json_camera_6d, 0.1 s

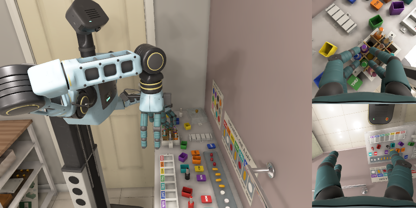R -5 79 658, 5 88 47, 14 -47 87, 112, tips 19 -66 131, 19 66 131, -19 66 131, -19 -66 131. L 95 129 1367, 45 89 1, -71 36 -60, 19, tips 18 19 131, 19 -16 131, -19 -18 131, -19 18 131. Base. Camera 831, -5 -88 -46
{"right": {"position": [-0.005, 0.079, 0.658], "rotation": [-0.988, -0.023, 0.152, 0.145, -0.469, 0.871], "gripper": 0.112, "thumb": [0.019, -0.066, 0.131], "index": [0.019, 0.066, 0.131], "middle": [-0.019, 0.066, 0.131], "ring": [-0.019, -0.066, 0.131]}, "left": {"position": [0.095, 0.129, 1.367], "rotation": [0.541, -0.267, -0.798, -0.710, 0.363, -0.603], "gripper": 0.019, "thumb": [0.018, 0.019, 0.131], "index": [0.019, -0.016, 0.131], "middle": [-0.019, -0.018, 0.131], "ring": [-0.019, 0.018, 0.131]}, "base": [0.000, 0.000, 0.000]}

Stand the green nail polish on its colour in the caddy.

{"right": {"position": [-0.005, 0.079, 0.658], "rotation": [-0.988, -0.022, 0.152, 0.145, -0.468, 0.872], "gripper": 0.112, "thumb": [0.019, -0.066, 0.131], "index": [0.019, 0.066, 0.131], "middle": [-0.019, 0.066, 0.131], "ring": [-0.019, -0.066, 0.131]}, "left": {"position": [0.095, 0.129, 1.367], "rotation": [0.541, -0.268, -0.797, -0.710, 0.362, -0.603], "gripper": 0.028, "thumb": [0.018, 0.022, 0.131], "index": [0.019, -0.022, 0.131], "middle": [-0.019, -0.023, 0.131], "ring": [-0.019, 0.023, 0.131]}, "base": [0.000, 0.000, 0.000]}
